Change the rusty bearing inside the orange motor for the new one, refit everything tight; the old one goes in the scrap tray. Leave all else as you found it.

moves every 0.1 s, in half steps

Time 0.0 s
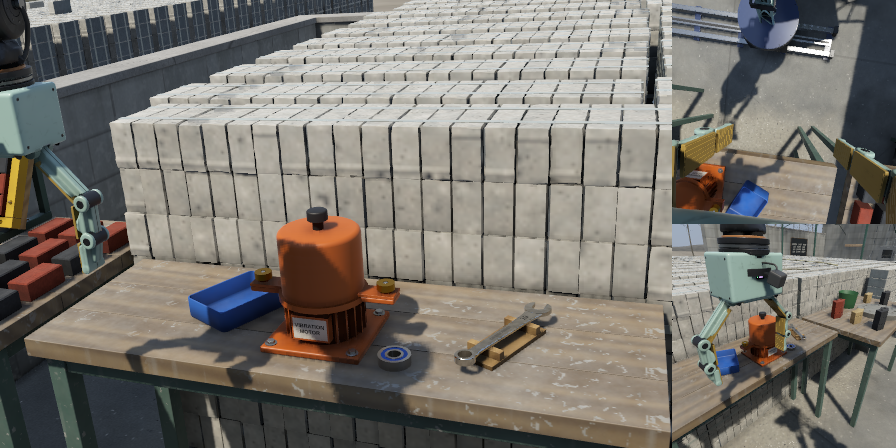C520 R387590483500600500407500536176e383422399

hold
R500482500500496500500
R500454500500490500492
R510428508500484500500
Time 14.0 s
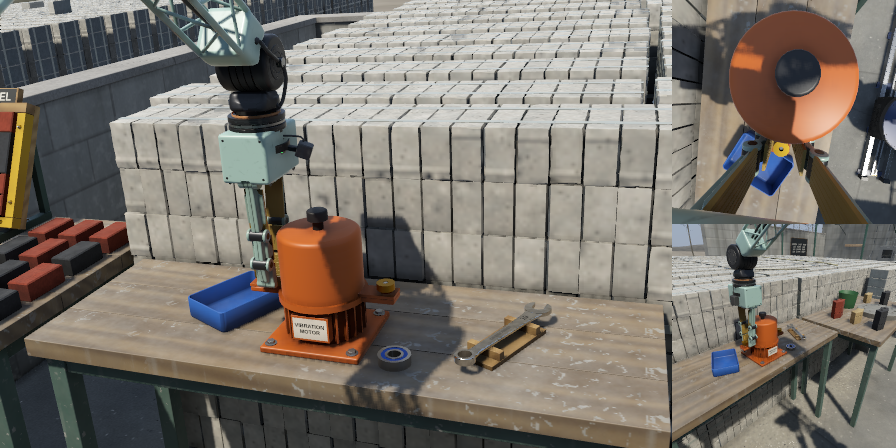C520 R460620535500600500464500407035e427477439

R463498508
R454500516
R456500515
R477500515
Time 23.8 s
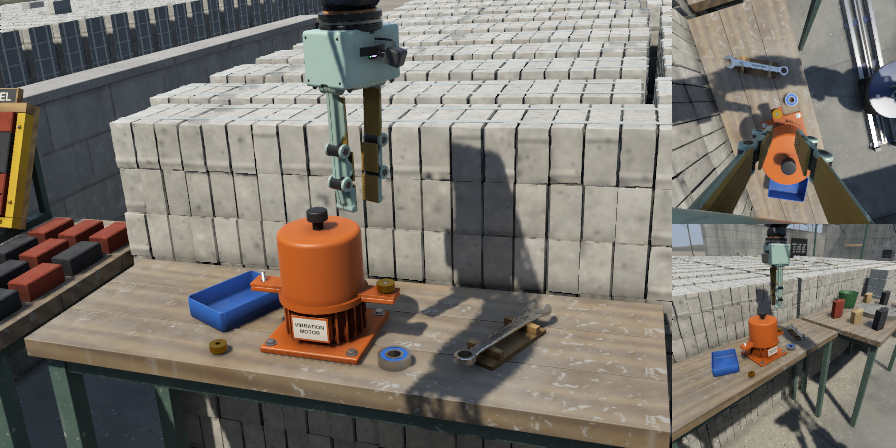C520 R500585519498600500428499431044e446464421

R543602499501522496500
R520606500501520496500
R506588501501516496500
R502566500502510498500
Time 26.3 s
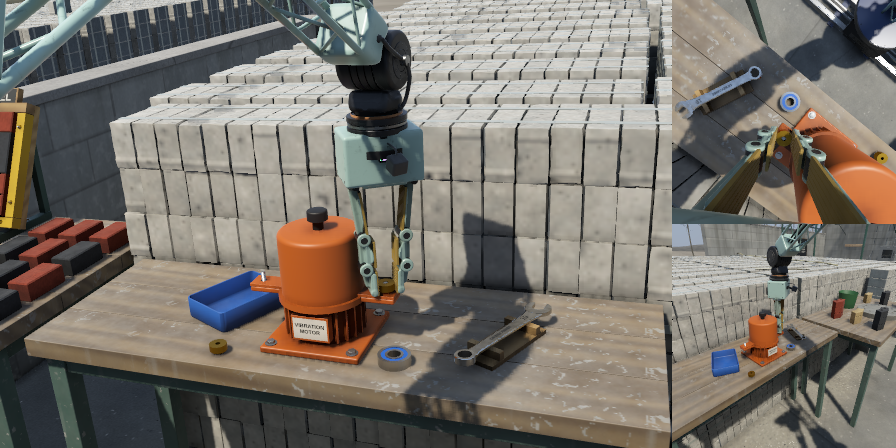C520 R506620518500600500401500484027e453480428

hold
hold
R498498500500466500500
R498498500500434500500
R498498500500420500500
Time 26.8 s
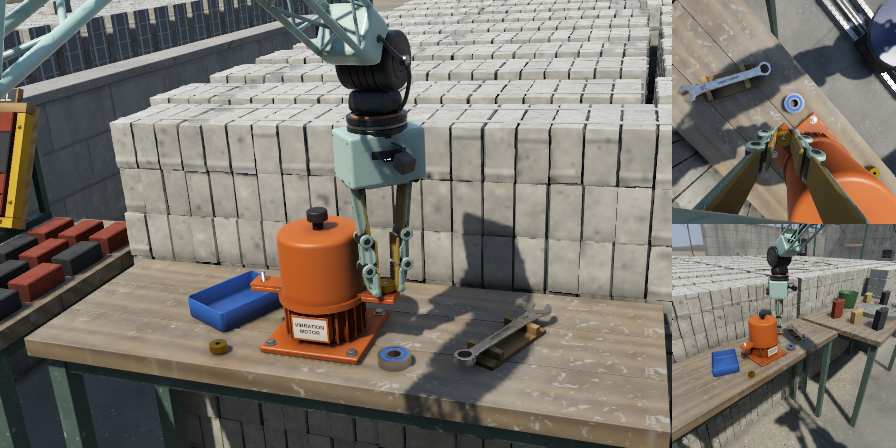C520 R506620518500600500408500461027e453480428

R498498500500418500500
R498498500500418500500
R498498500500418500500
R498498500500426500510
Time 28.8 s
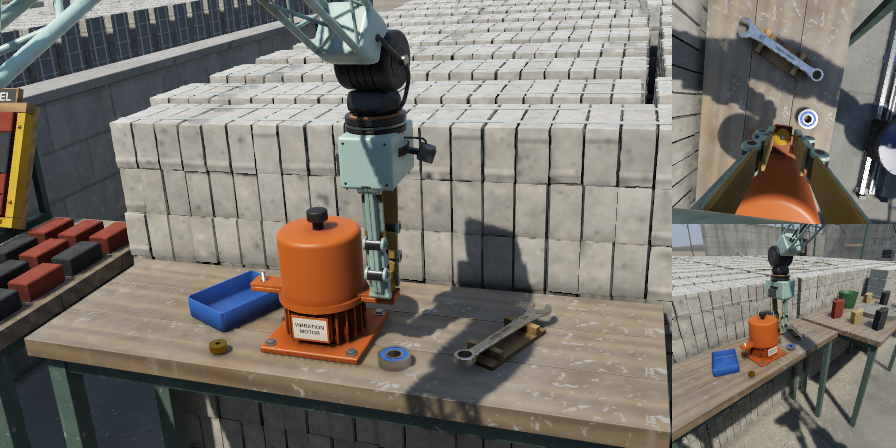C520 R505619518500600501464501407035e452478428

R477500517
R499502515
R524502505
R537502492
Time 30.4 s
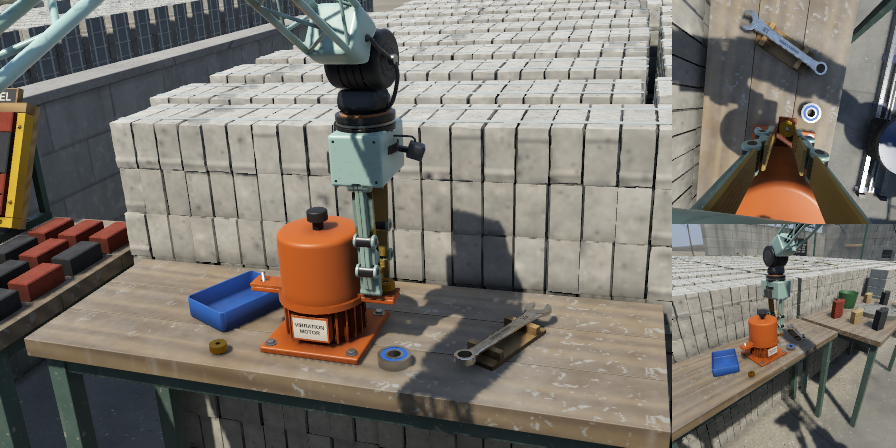C520 R503620521500600499464500407035e451481430

R544500485
R539500484
R521500481
R501500484
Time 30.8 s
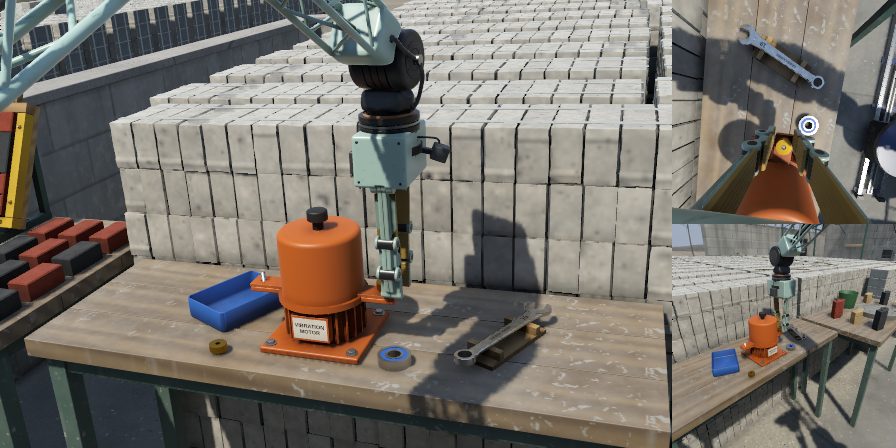C520 R511620517499600500464500407035e456482428

R476498495
R463498510
R455498520
R459500521
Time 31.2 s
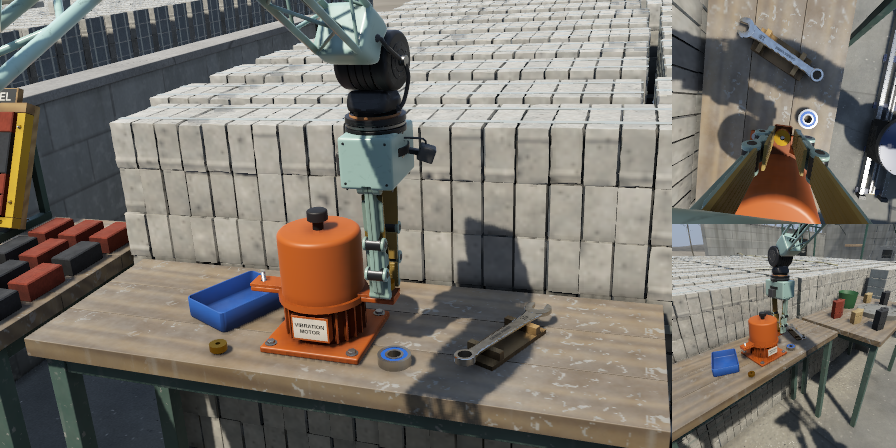C520 R505619518500600500464500407035e452479428

R477500515
hold
hold
hold
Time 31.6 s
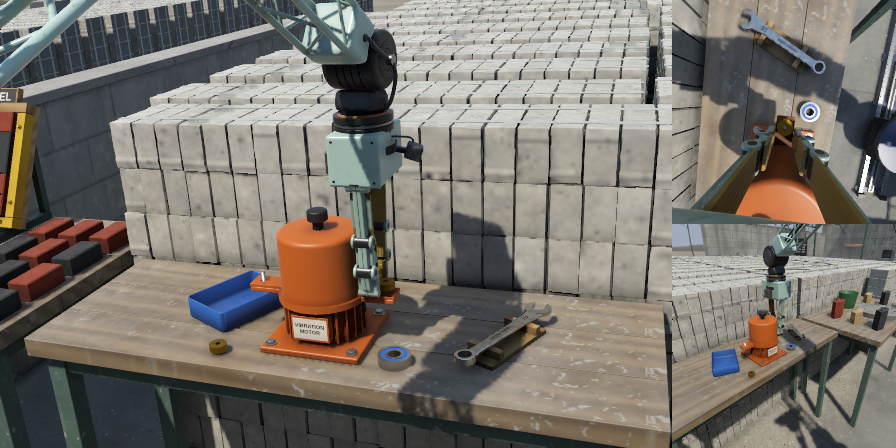C520 R502619520500600500464500407035e450479429

R501500504
R506500507
R521502502
R535500491
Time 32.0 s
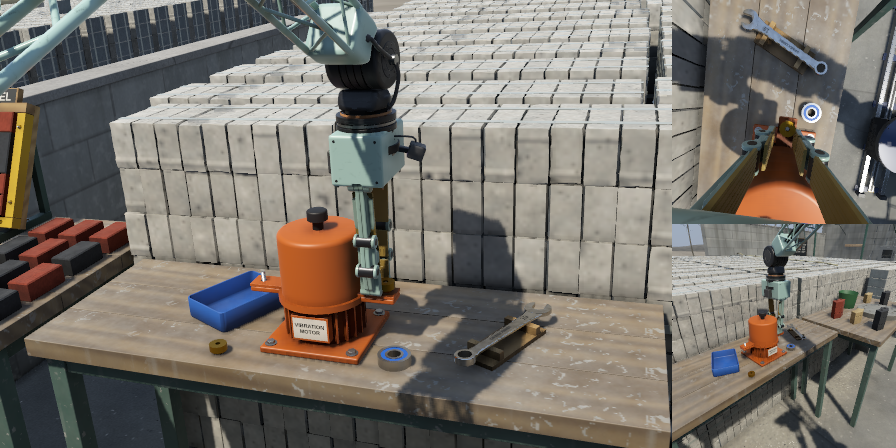C520 R503620521500600499464499407036e451481430

R544500485
R542500485
R523500481
R503500483
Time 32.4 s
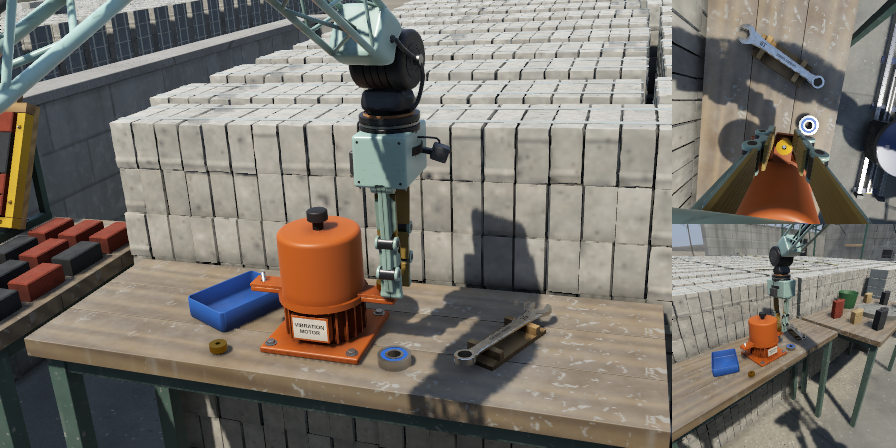C520 R511620517499600500464499407035e456482428

R478498494
R463498508
R454498514
R456500515
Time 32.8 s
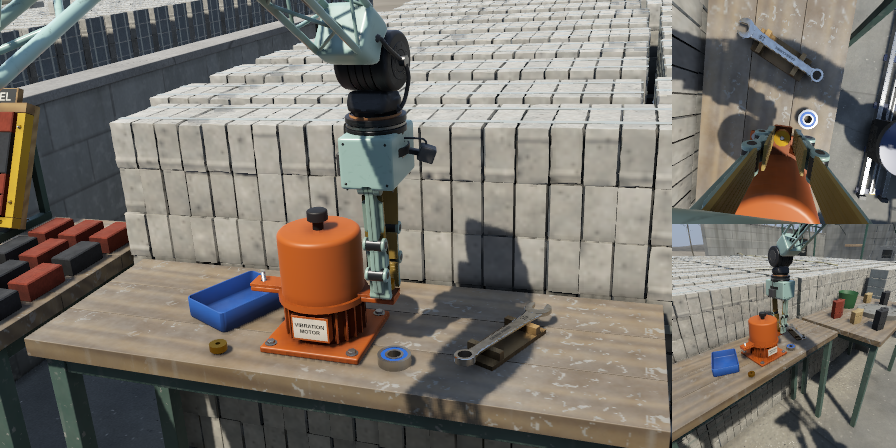C520 R505619518500600501464501407036e452478428

R475500517
R495500515
R522500506
R537502492
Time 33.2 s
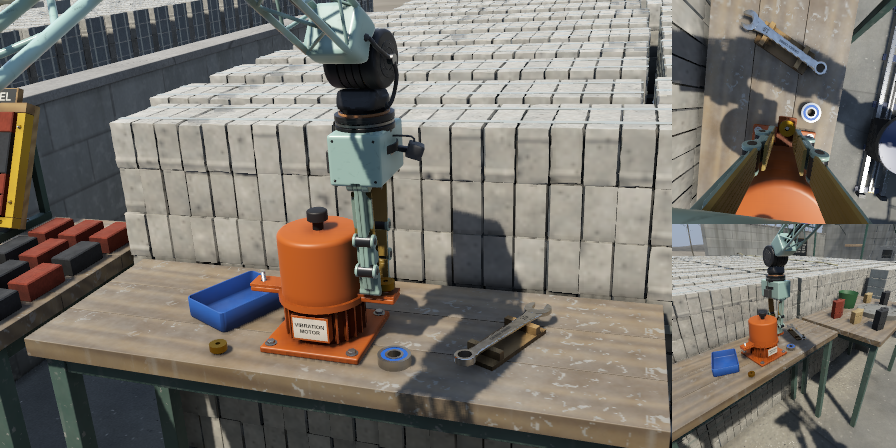C520 R503619521500600500464500407036e451481430

R544500485
R542500485
R523500481
R503500483
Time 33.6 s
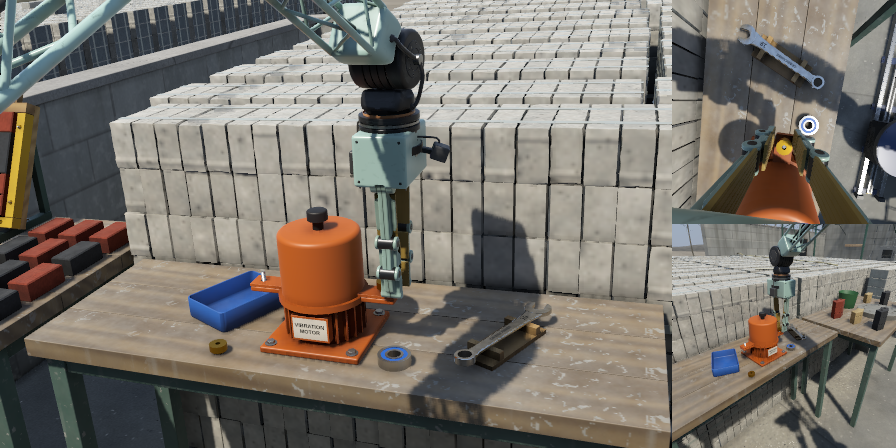C520 R511620517499600500464499407035e456482428

R478498494
R463498508
R454500514
R456500515
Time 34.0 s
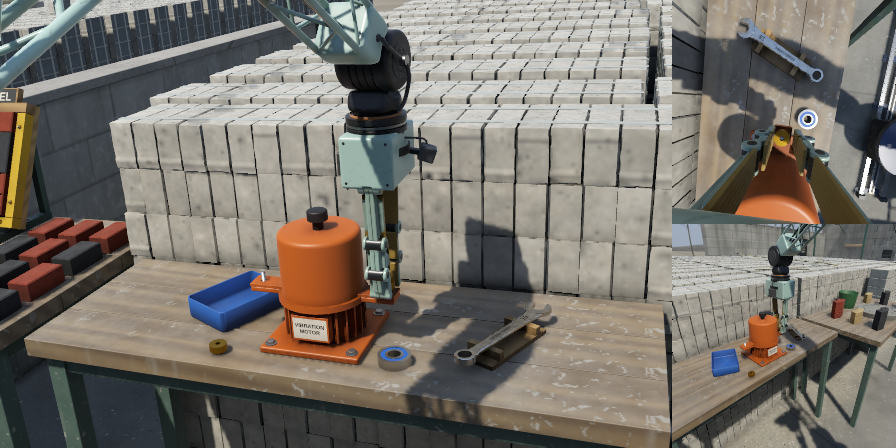C520 R505619518500600501464501407036e452478428

R475500517
R495502515
R522502506
R537502492
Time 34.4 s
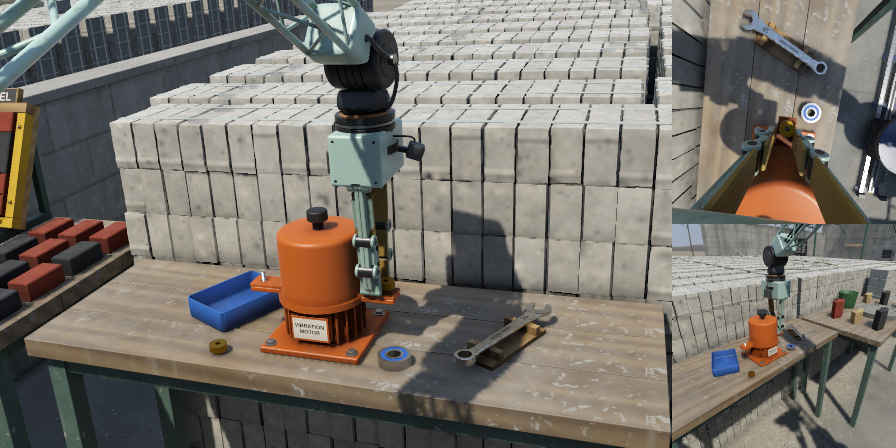C520 R503620521500600499464500407036e451481430

R542500485
R540500486
R523500481
R503498483
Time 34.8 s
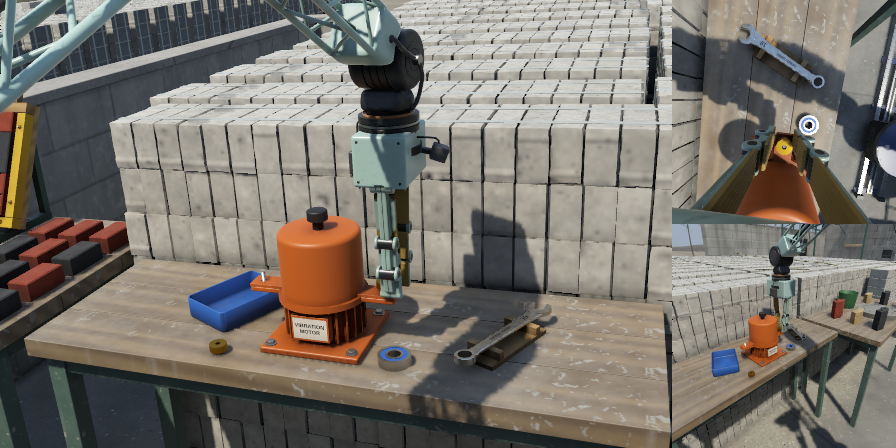C520 R511620517499600500464499407035e456482428

R478498494
R463498508
R456500513
R458500515
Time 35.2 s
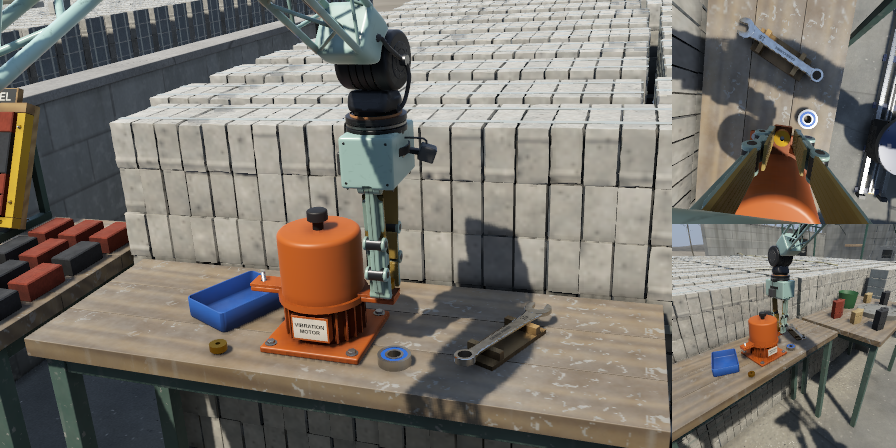C520 R505619518500600500464500407036e452479428

R475500517
R495502515
R520502506
R537502492
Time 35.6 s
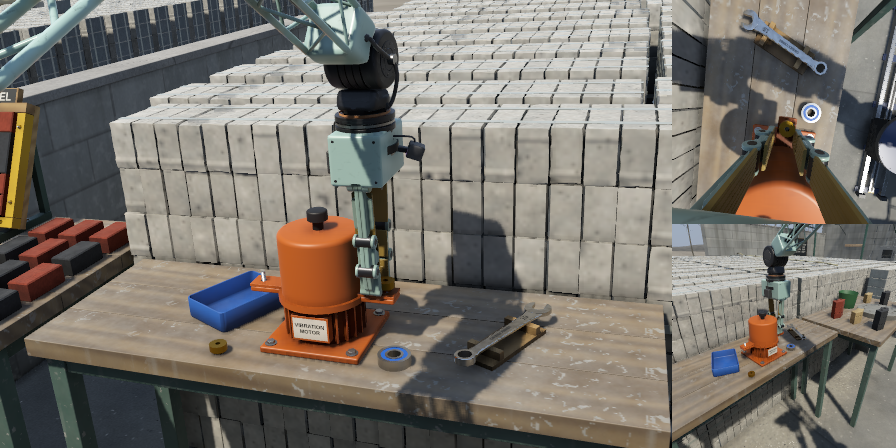C520 R503620521500600499464500407036e451481430

R544498485
R539500484
R523500483
R500500482
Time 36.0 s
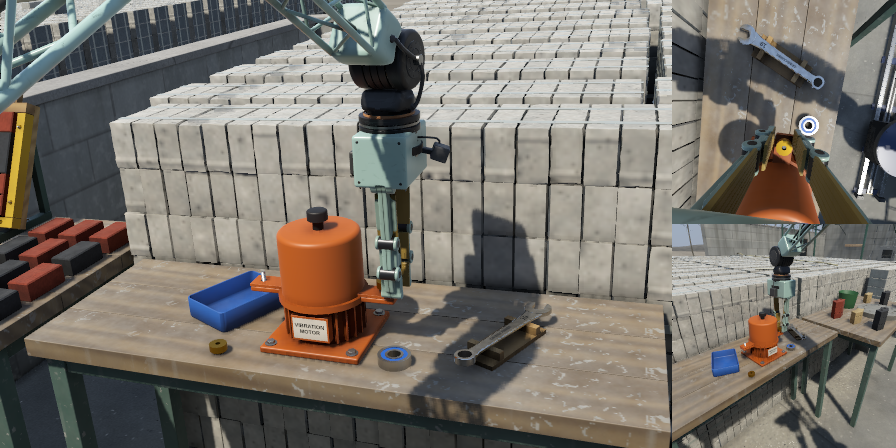C520 R511620517499600500464499407035e456482428

R478498494
R463498508
R457500519
R459500521
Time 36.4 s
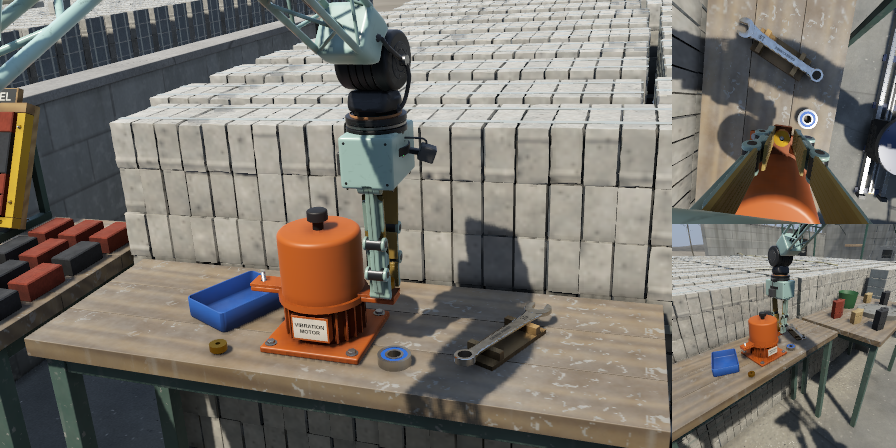C520 R505619518500600500464500407035e452479428

R475502517
hold
hold
hold
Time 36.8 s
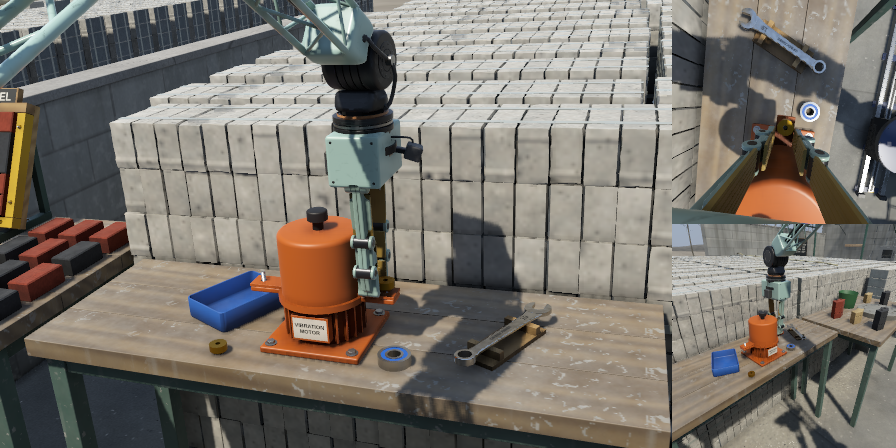C520 R502620520500600500464500407035e450479430

R503500504
R506500507
R520500500
R535498491
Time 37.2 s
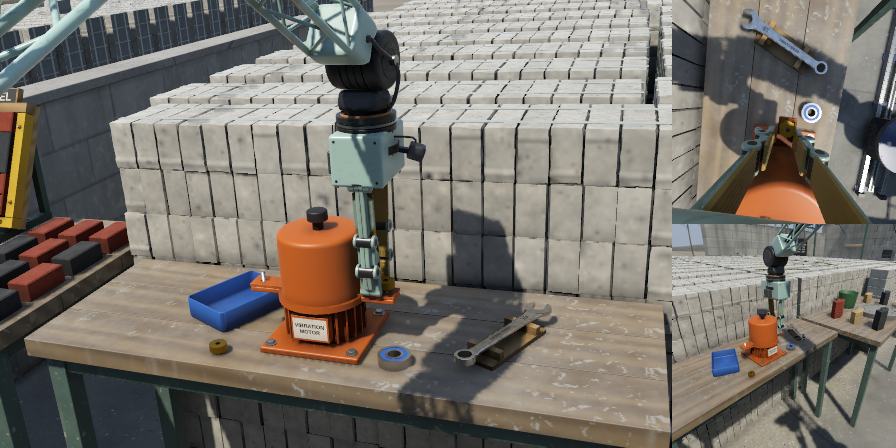C520 R503620521500600499464499407036e451481430

R544498485
R540500486
R523500483
R502500481
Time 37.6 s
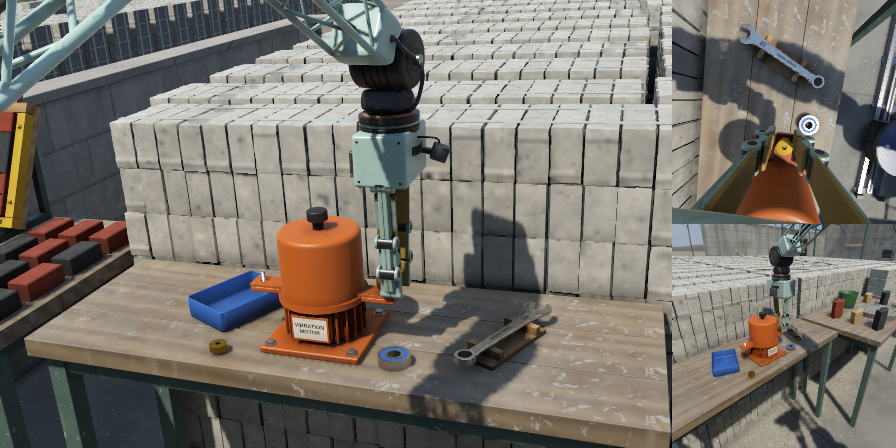C520 R511620517499600500464499407035e456482428

R478498492
R465498507
R456500513
R456500515
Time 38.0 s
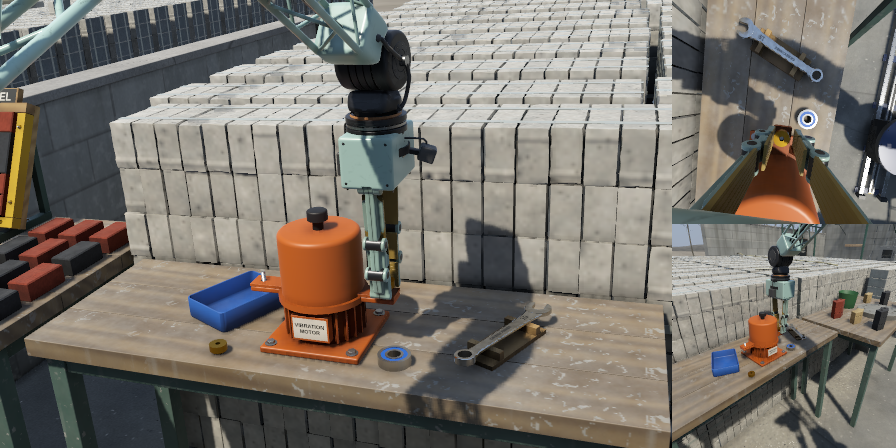C520 R505619518500600501464501407036e452478428

R475500517
R495500517
R522502506
R535502493
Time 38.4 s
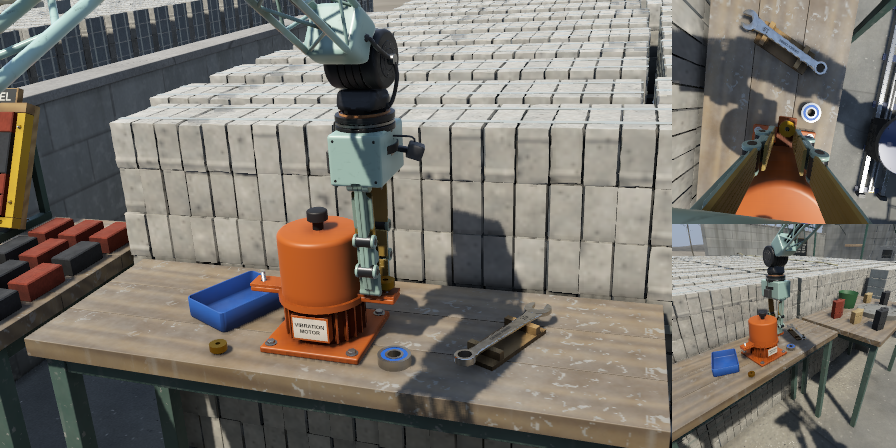C520 R503620521500600499464500407036e451481430

R543500481
R536500478502502500500
R510496488502516500500
R482492504500532500500
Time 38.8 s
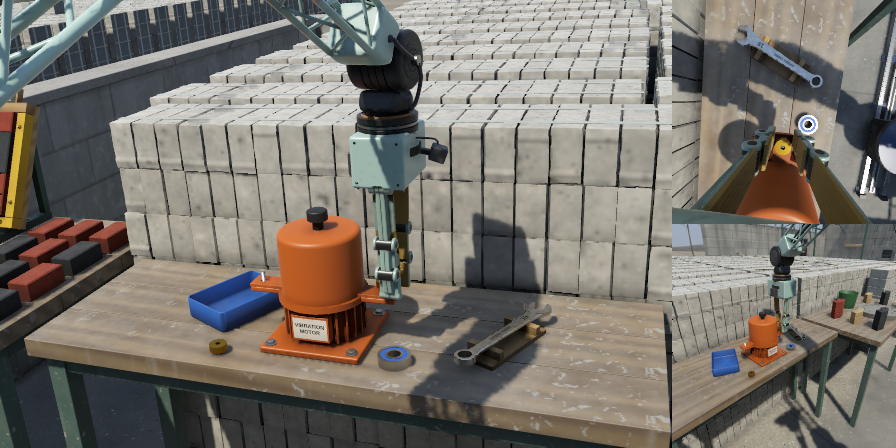C520 R510619517499600500459500409035e455480427

R477492509500538498500
R487496505498540498500
R496498501500548500500
R498502502500554500465
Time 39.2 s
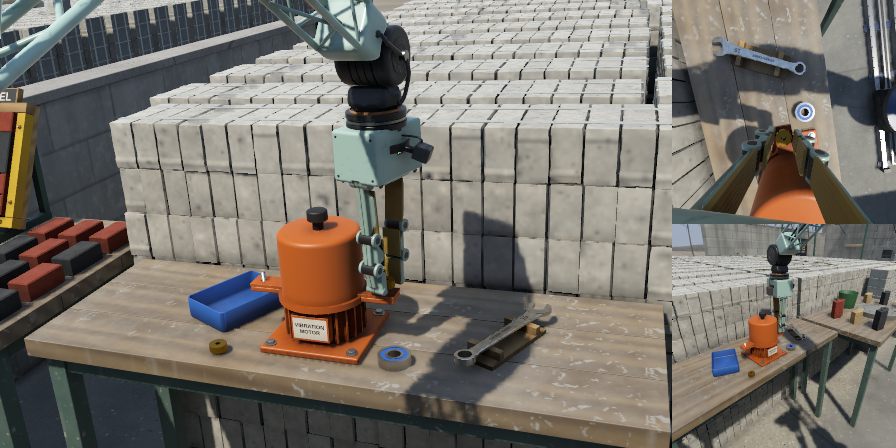C520 R506618518500600500433500426035e453479428

R498500500500536500500
hold
R500500500500498500500
R500500498500490502500
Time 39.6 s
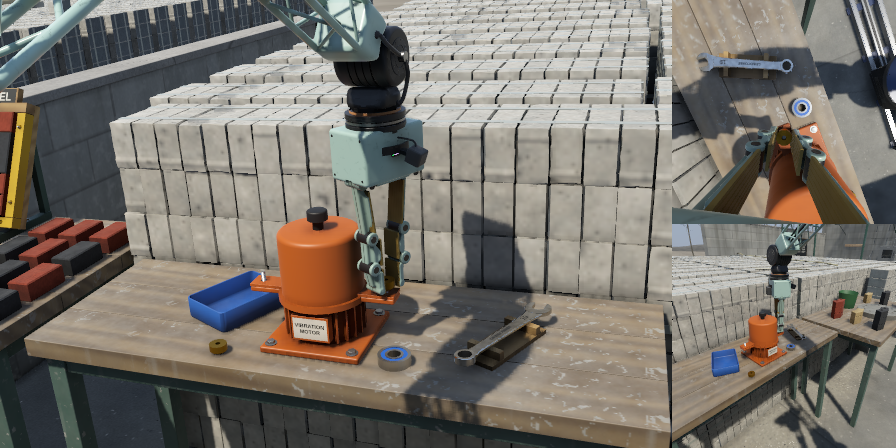C520 R506618519501600500422501437027e452479428

R500498500500462502500
R500498500500434500500
R500496500498418500500
R500496500500416500500
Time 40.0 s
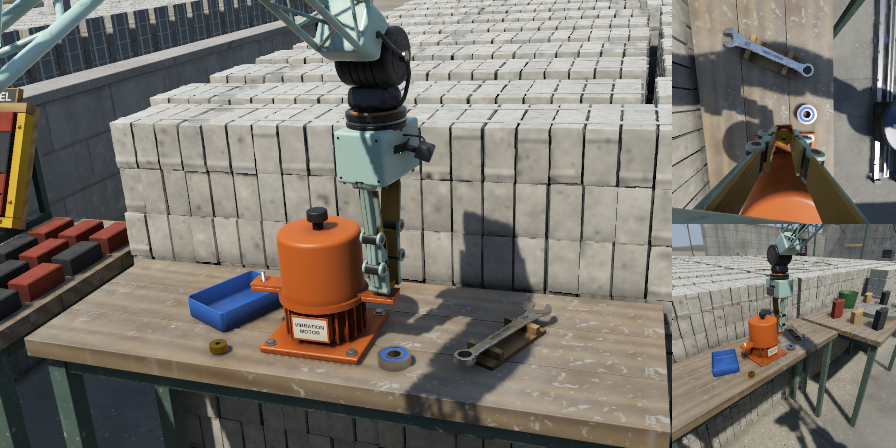C520 R506618518500600500454500411026e453479428

R500498500500418500500
R500498498500418500500
R500498500500416500500
R500498500500416500500
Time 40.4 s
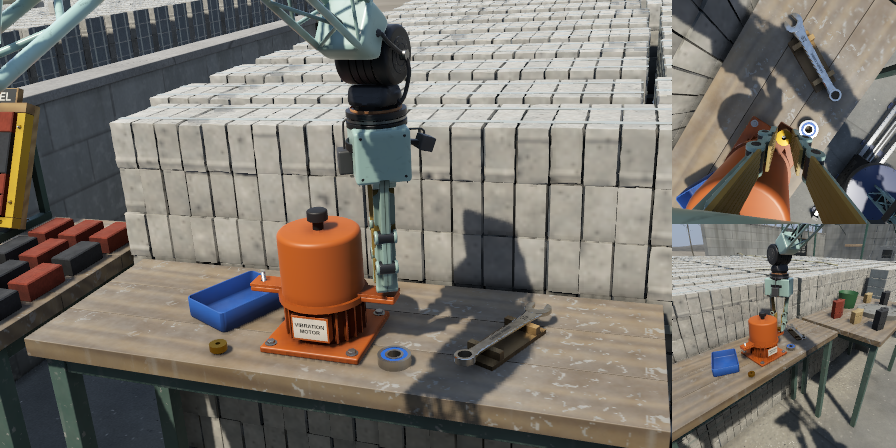C520 R506618518500600500515500401026e453479428

R500498500500418500500
R500498500500424500500
R500498500500452500500
R500498500500482500500
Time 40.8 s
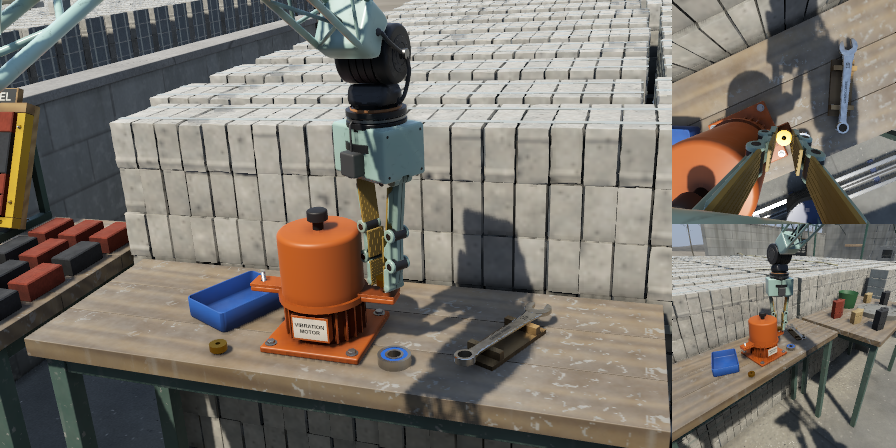C520 R506617518500600500560500420026e453479428

hold
hold
R500474500500504500500
R502450500500508500500
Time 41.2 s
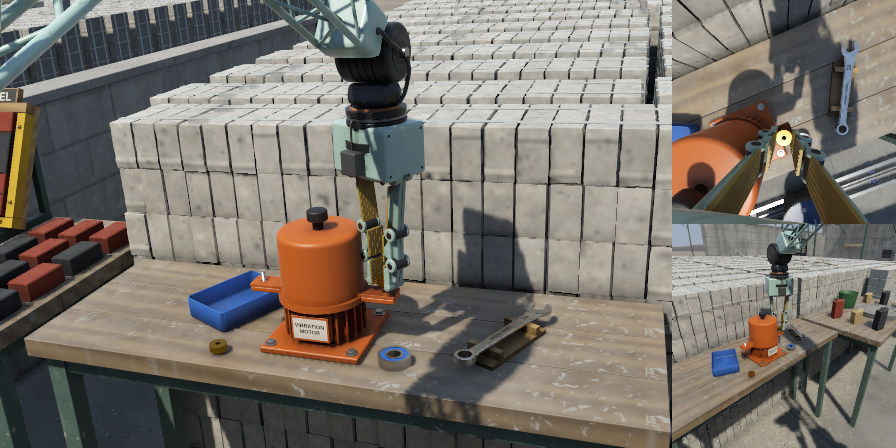C520 R506616519500600500562500421026e452478427

R514442499500512500500
R531462500500514500500
R547498500498516502500
R559528500500518500500
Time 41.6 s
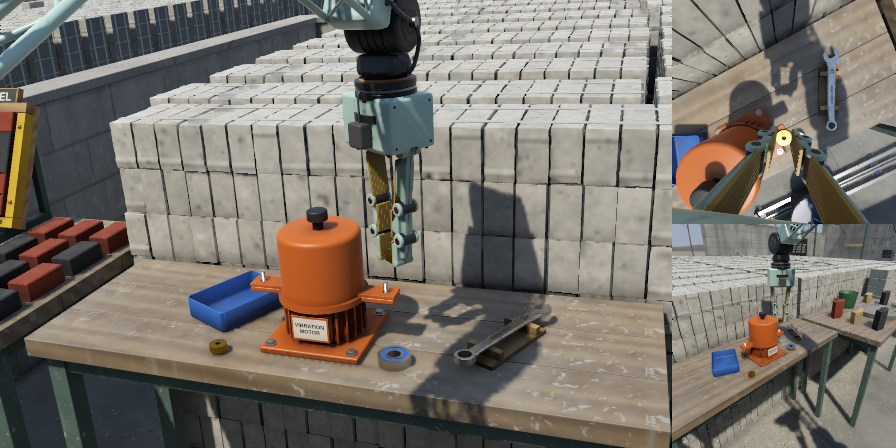C520 R512607518500600500554500416026e455478426

R566560503500522500500
R562578501502524500500
R549594502502524498500
R533598499502524498500
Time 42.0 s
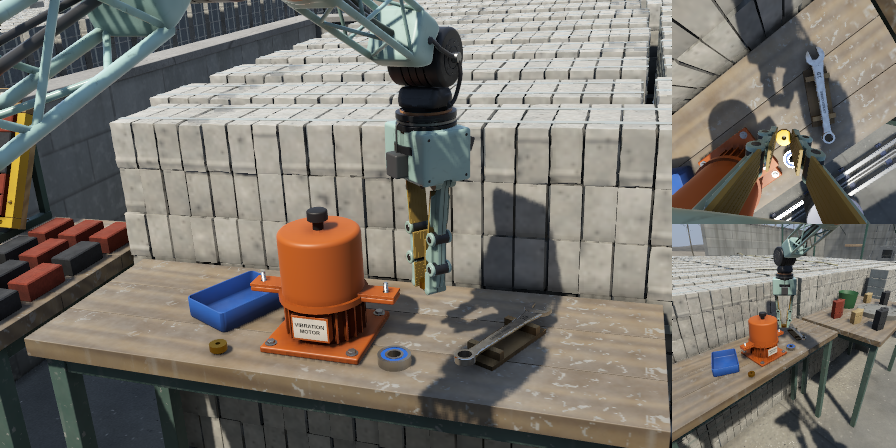C520 R524623519498600499539500408026e464494429

R516594501501524496500
R506586499501520496500
R500564500
R498540498502504498517
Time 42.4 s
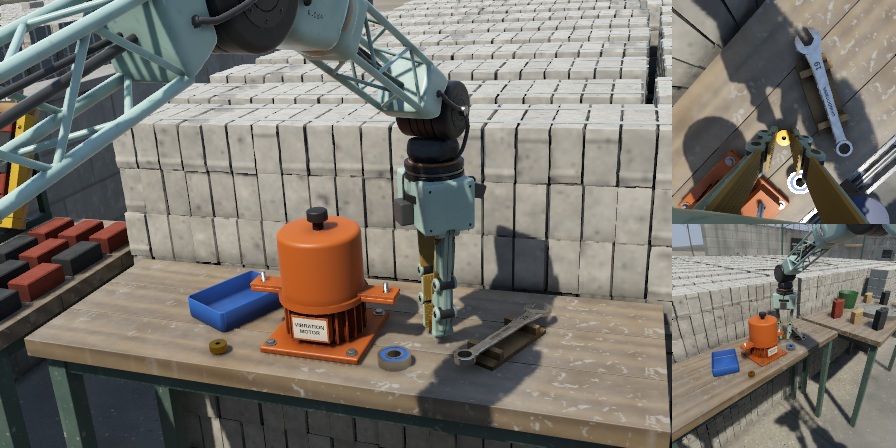C520 R526640519500600499526499403026e467504432

R500516500
R500504500502500500500
hold
hold
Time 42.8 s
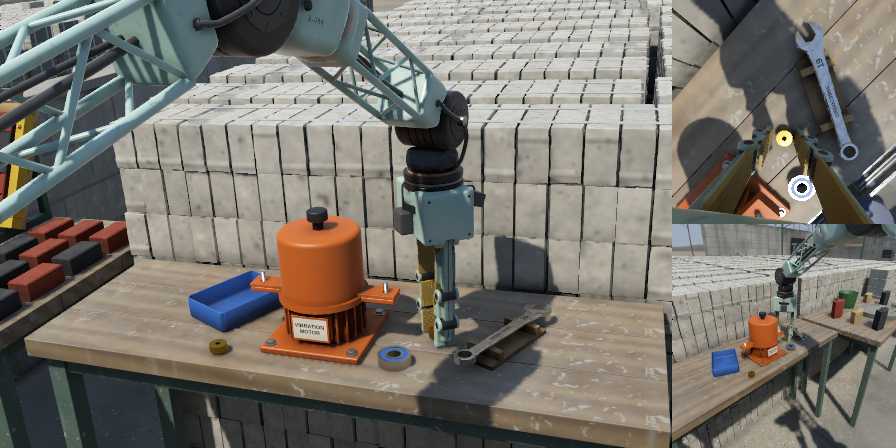C520 R526642519500600500526500403043e467505432

hold
R500470500500502500500
R498438500500506500500
R494408501500512500500
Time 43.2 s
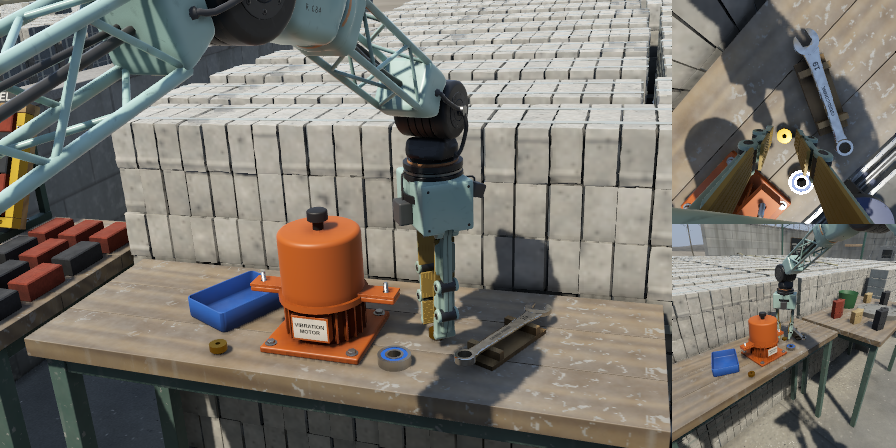C520 R526636519500600500524500403043e466500430

R486404503498518500503
R477400505498520500500
R467400509498520500500
R455406509498520502500
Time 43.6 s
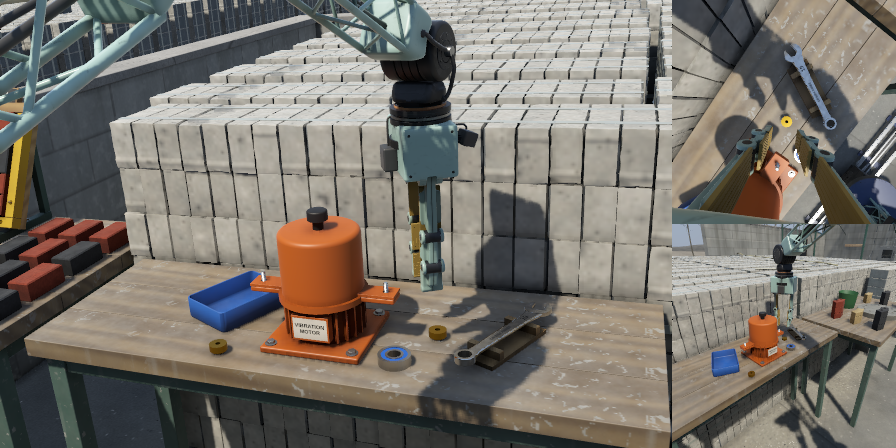C520 R522615520501600501510500400047e461487427

R446412513498520502500
R437416513498522500500
R432422516498522500503
R428426515498520502500
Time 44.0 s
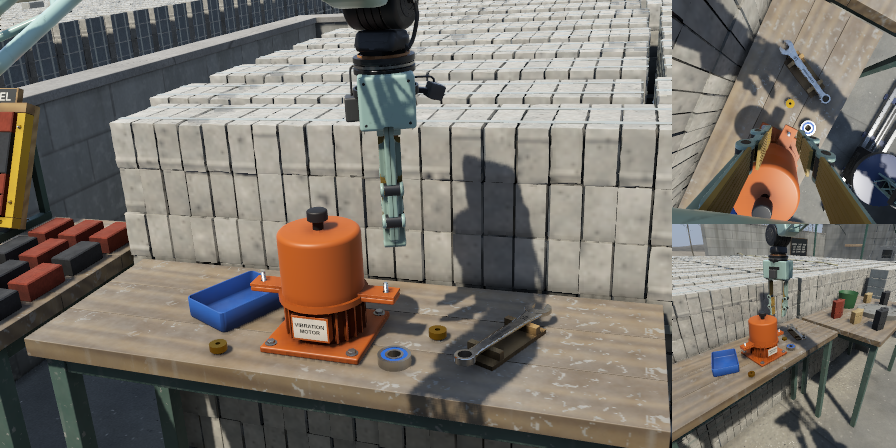C520 R509597522501600501494501400049e451474426

R430426515498520502500
R430428517498520502500
R430430517498520502500
R432442516498518502500
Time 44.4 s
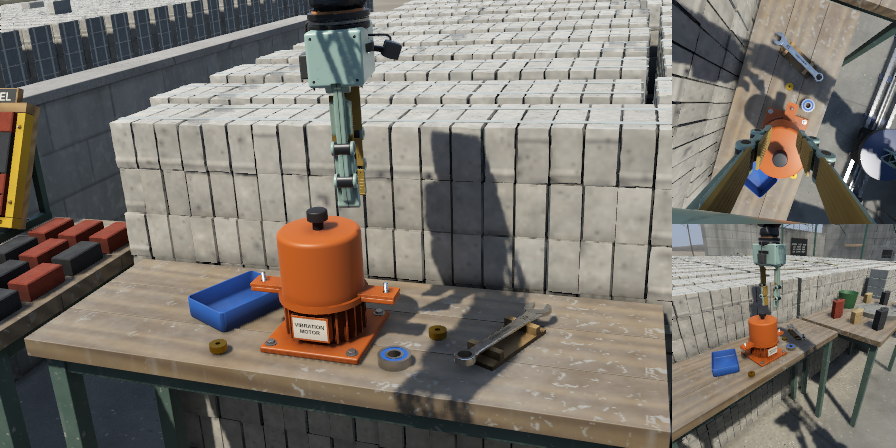C520 R494581526501600501479501402050e441464424

R437460513498516502503
R447500511498516502500
R461540508498514502500
R479568506498512502500
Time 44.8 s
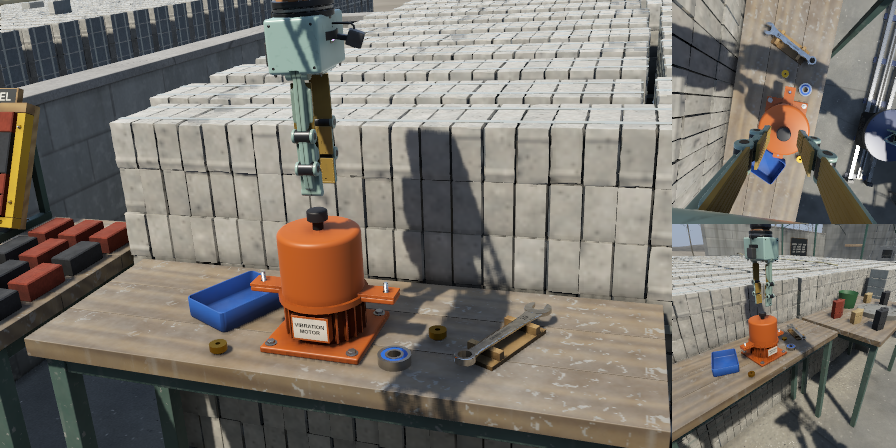C520 R482580528501600500467500406053e435461425

R490572502500508502500
R498560500
R500540500
R500518500
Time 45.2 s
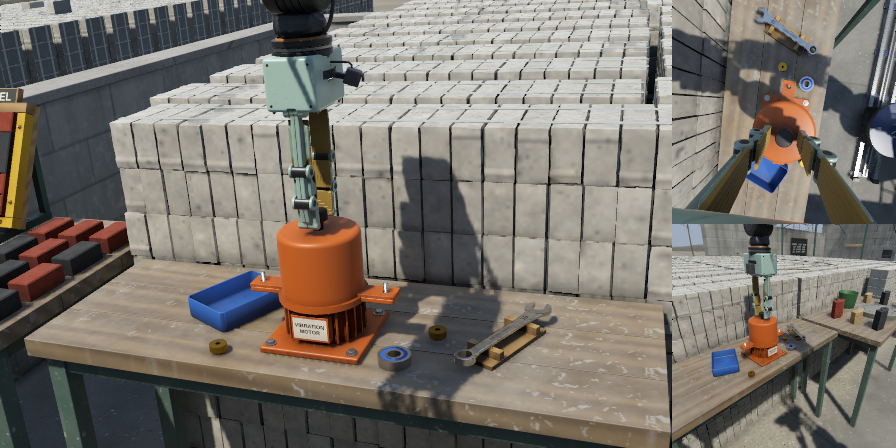C520 R481592528500600500464500407053e435466428

hold
hold
R500500500500500500460
R500500500500500500460
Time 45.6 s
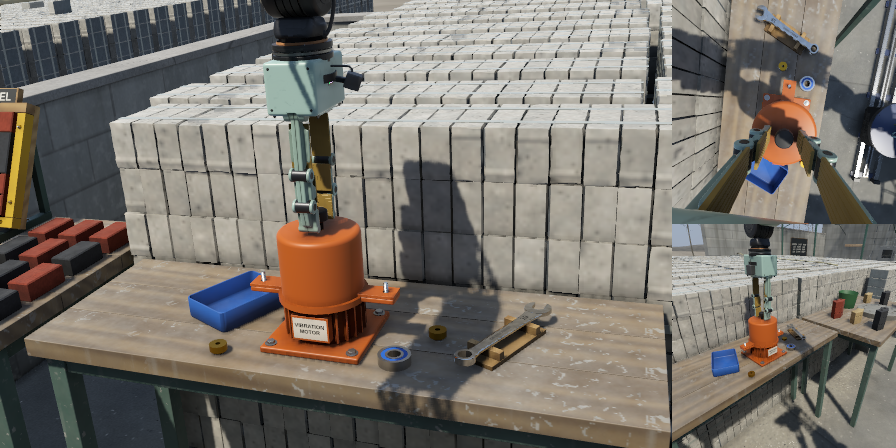C520 R481593528500600500464500407051e436466428

R500500500500500500460
R500500498500500500460
hold
hold
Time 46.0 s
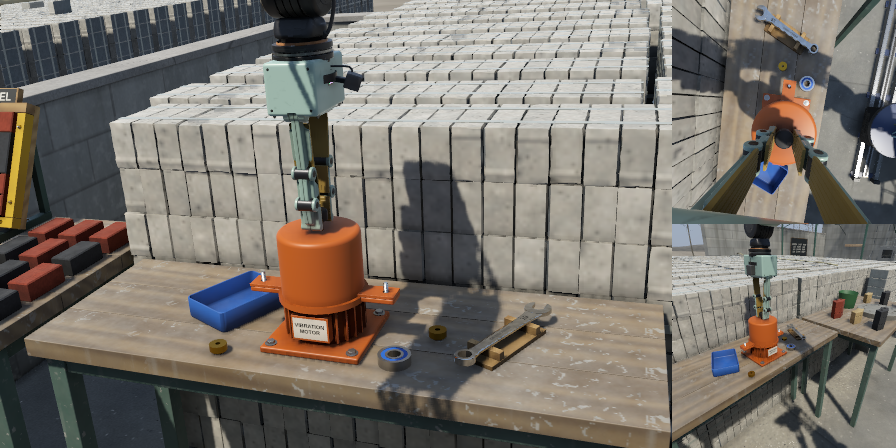C520 R481593528500600500464500407032e436466428

R500500500
hold
hold
R500464500
R500426500
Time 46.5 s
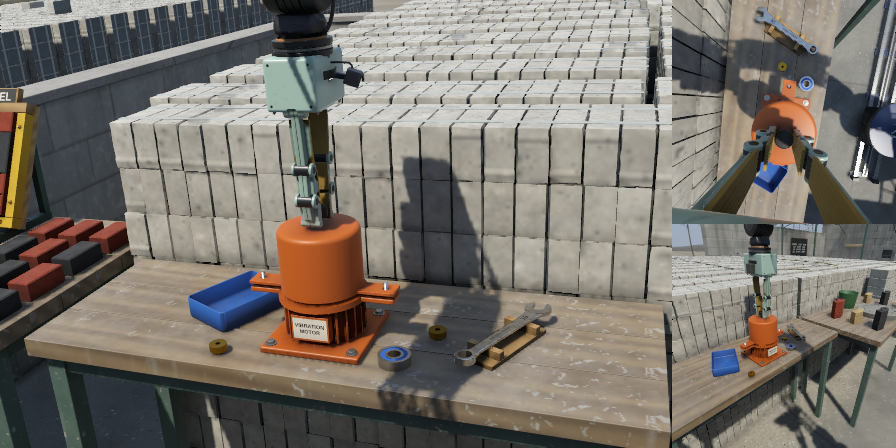C520 R481590528500600500464500407032e435465428

R500394500
R502388502
R500388500500498500500
R504392499500494500500
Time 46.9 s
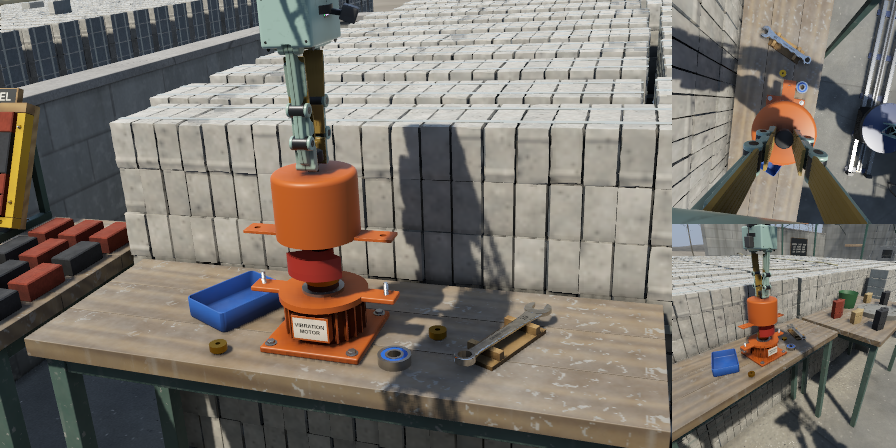C520 R481566528500600500465500406032e434458423

R517408492500492500500
R533432483500492500500
R555472472502490500500
R574508462502488500500
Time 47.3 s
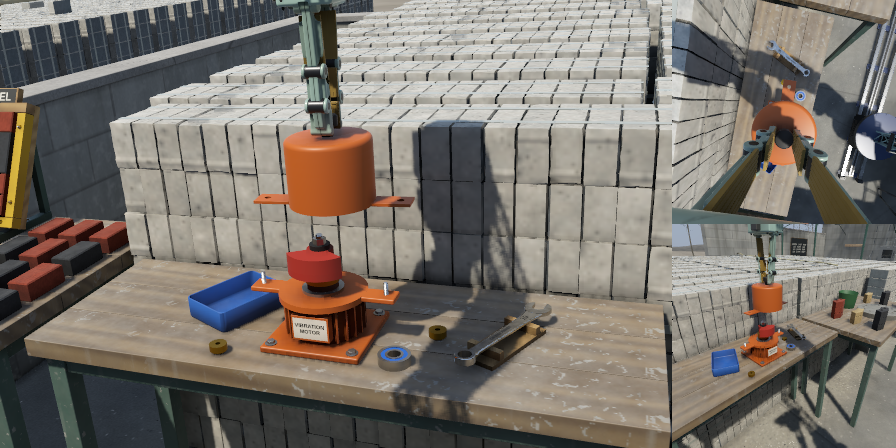C520 R490556524500600500472500404032e436455420

R589534455500488500500
R593540454498490500500
R592542452498488500500
R590542453500488498500
